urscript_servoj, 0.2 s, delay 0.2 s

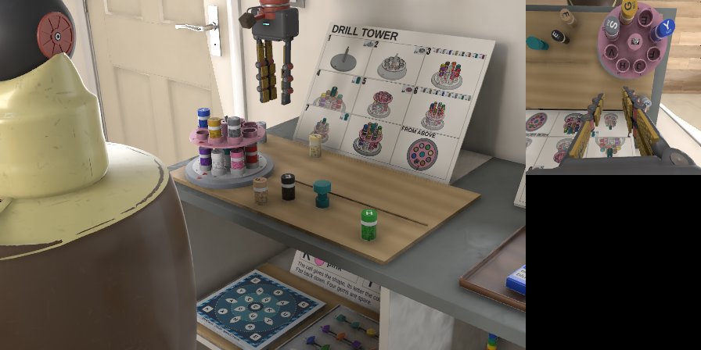R joints -17 28 30 75 1 47 12, 656 189 163, -1 0 -100, -7 100 0, 36. Torso joints 305. Base. Camera -297 -745 550, 64 66 -40, 71 -71 -5
servoj([-0.2888, 0.4965, 0.5211, 1.3009, 0.0108, 0.8281, 0.2123])
rq_move(186)
set_torso([0.305])
set_base([0.000, 0.000, 0.0000])

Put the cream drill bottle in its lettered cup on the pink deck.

servoj([-0.2115, 0.6903, 0.4922, 1.1414, -0.0052, 0.8169, 0.1182])
set_base([0.000, 0.000, -0.0001])
